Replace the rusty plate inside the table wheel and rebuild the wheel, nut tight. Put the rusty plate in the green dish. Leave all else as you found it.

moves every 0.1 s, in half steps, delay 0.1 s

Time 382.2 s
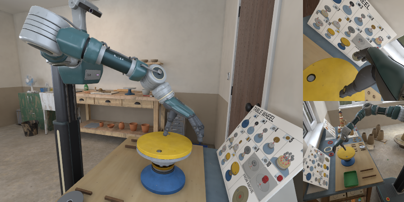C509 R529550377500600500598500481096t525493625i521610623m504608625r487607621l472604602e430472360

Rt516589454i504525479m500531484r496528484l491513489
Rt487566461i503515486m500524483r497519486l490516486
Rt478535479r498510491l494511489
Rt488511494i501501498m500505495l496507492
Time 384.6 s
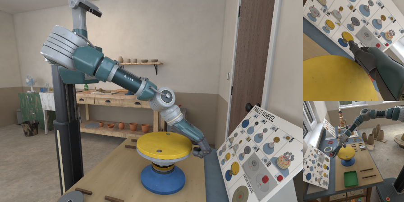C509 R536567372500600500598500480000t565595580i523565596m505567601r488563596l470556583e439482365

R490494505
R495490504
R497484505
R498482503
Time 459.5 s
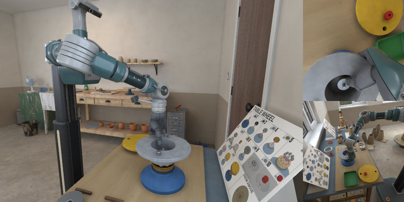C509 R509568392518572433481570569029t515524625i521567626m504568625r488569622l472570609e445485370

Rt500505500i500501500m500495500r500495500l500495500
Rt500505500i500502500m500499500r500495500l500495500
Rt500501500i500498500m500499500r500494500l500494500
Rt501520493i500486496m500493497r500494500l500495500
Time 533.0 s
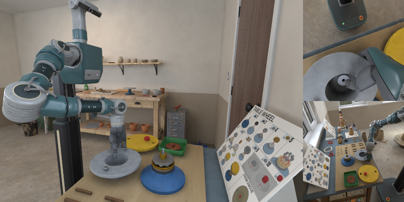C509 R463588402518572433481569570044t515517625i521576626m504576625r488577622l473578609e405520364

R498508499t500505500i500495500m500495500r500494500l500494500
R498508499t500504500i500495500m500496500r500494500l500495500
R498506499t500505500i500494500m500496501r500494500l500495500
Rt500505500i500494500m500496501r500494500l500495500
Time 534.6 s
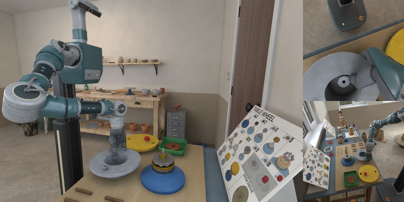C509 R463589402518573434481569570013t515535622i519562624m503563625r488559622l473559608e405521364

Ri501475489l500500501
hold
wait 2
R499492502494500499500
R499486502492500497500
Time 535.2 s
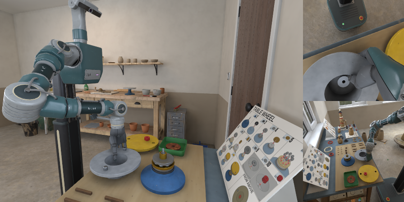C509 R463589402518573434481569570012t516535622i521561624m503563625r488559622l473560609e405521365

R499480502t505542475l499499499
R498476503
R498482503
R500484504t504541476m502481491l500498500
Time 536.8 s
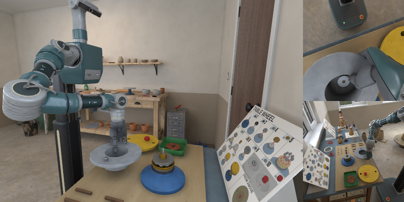C509 R464579402518571432482571568013t516535622i522562624m503564625r488559622l472559608e406518363

R524412499498500499500
R535416496
R548422495498500499500
R560438490
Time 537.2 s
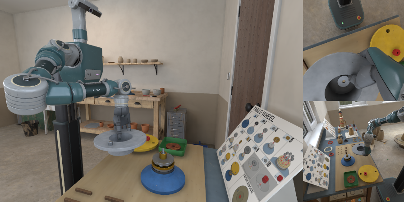C509 R470563401518572433481570569013t516535622i522562624m503564625r488559622l472559608e410514362

R570454489
R577470486t503540478m502480491l500498500
R581482487
R579492486
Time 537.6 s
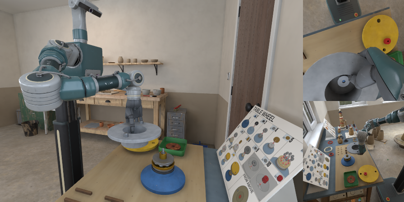C509 R485556397518572433481569570013t516535622i522562624m504564625r488559622l472559609e420511364

R578498487
R576498488
R572498490
R559496492
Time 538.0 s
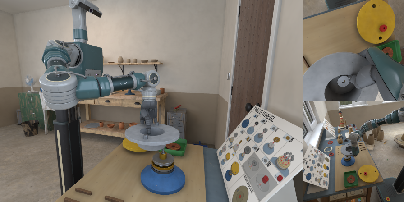C509 R501556394518572433481569570013t516535622i522562624m504564625r488559622l472559609e430511369

R546496493
R527494498
R512494500
Rl502498499
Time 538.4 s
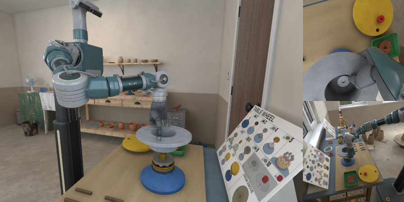C509 R510557392518572433481569570013t516535622i522562624m504564625r488559622l472559609e437510373

hold
hold
R497496505497500498500
R495500504498500496500
R496504502t503539479i498474488
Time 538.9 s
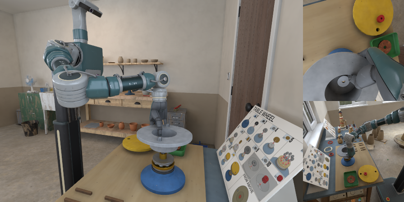C509 R510557392518572433482569570013t516535622i522562624m504564625r488559622l473560608e437510373

R496504502498500496500
R498506503
R497506505
R497506505
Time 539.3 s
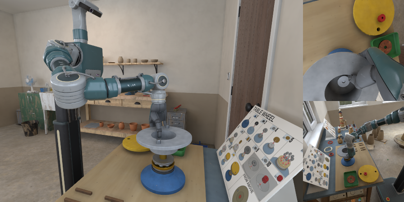C509 R509559392520572434483569570013t515535622i519562624m504564625r488559622l473559608e436511372

R497506505
R498506503
R500506504
R500506504m501480490l500498500
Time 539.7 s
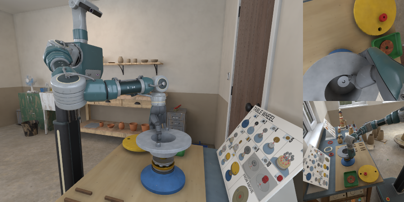C509 R509562392519572434483569570013t515535622i519562624m504564625r488559622l473559608e435512373

R499506506
R497506505
R497506505
R498510503498500499500
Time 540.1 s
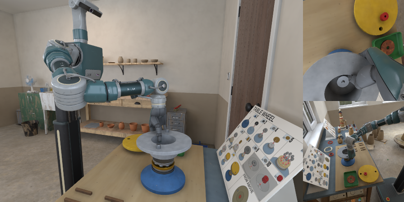C509 R510563392520572433483569570012t515535622i519561624m504563624r488559622l472558608e435513373

R499492502498500499500i501476490l500498500
hold
R499492502
Rt504541479l500499500
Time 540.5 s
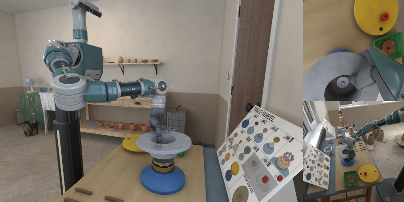C509 R510564392520572433483570570012t515534622i519561623m504562625r488559622l472558609e435513373

hold
hold
hold
R501494503498500499500
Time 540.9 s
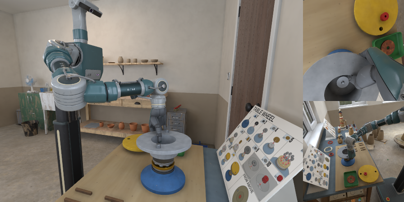C509 R509564392520572433483569570013t515534622i519561623m504562625r488559622l472559609e435513373

R501496503
R501496506
hold
R499496506
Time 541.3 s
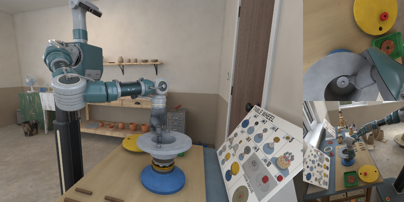C509 R510564392520572434483569570012t515534622i519561623m504562625r488559622l472559609e436513373

R495496504
hold
R493496503
R494496501
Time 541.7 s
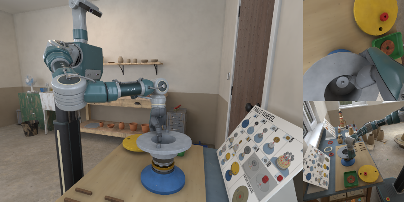C509 R509564392520572434483569570012t515534622i519561623m504562625r488559622l472559609e435513373

R496496500
R498496499
hold
R502496501
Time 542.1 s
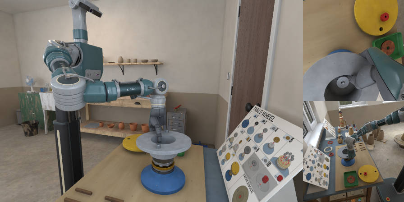C509 R509564392520572434483569570012t515534622i519561623m504562625r488559622l472559609e435513373

hold
R502498504
hold
R500496504
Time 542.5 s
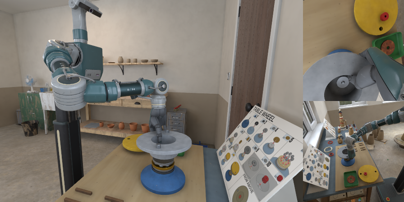C509 R510564392520572434483569570012t515534622i519560623m504562625r488559622l472559609e435513373

R498496503
hold
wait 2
R498502503
R498506503
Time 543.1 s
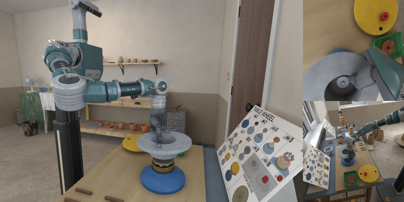C509 R510564392520572434483569570012t515534622i519560623m504562625r488559622l472559609e435513373

R498510503
R498514503
R499494502498500499500t504541478i501479491l500498499
hold
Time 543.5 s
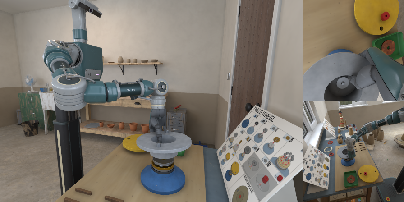C509 R510565392520571433483570569011t514534622i519559622m504560624r488559622l472559609e435514374

hold
hold
hold
hold
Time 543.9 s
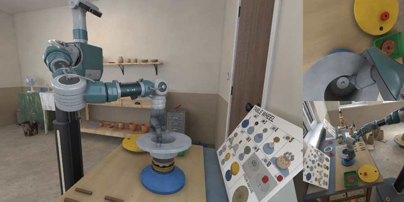C509 R510564392520572433483570570011t514534622i518560622m504561624r488559622l472558608e435514373

hold
R501494503498500499500
R503496502
R502496504
R501496506
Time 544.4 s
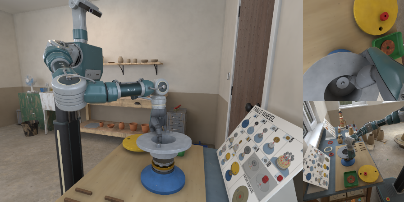C509 R510564392519572434483569570011t514534622i518560622m504561624r488559622l472558608e435514373

R499496506
R496496507
R494496506
R493496503
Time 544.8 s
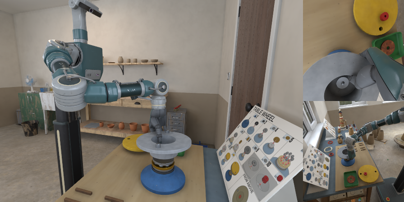C509 R510565393519572434483569570011t514534622i518560623m504561624r488559622l472558608e435514374

R493494500
R496496500
R498496499
R500498500
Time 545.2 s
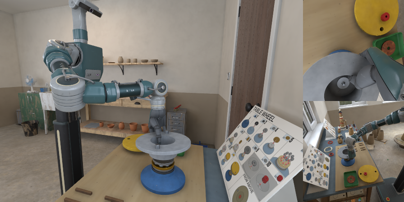C509 R509565392520573434483569571011t514534622i518560623m504561624r488559622l472558608e435514373

R502498501
R504498500
R503498502
R505498503
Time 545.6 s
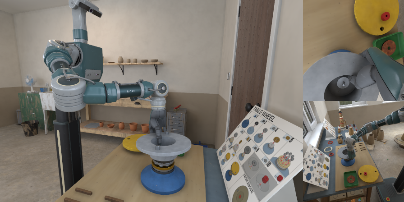C509 R509566392519573434483569571012t514534622i518560623m504561624r488559622l472558608e435514373

R502496504
R498494503
R496494502
hold
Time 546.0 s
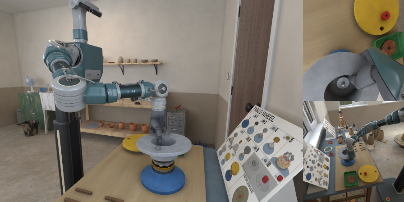C509 R510566392519573434483569571012t514534622i518560623m504561624r488559622l472558608e435514374

hold
R498496503
R498502503
R498506503
R498506503
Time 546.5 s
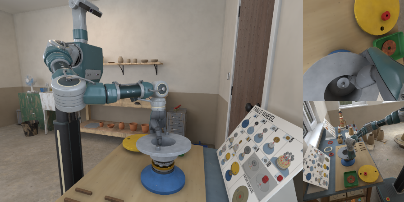C509 R509567392520572434483569570011t514534622i518560623m504561624r488559622l472558608e435515374

R500506504
R500506504
R498504503
hold
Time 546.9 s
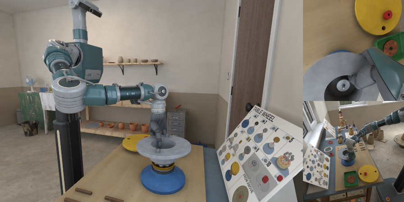C509 R510569392520572434483569570011t514534622i518559622m504561624r488559622l471558608e435515374

hold
R499494502
hold
hold
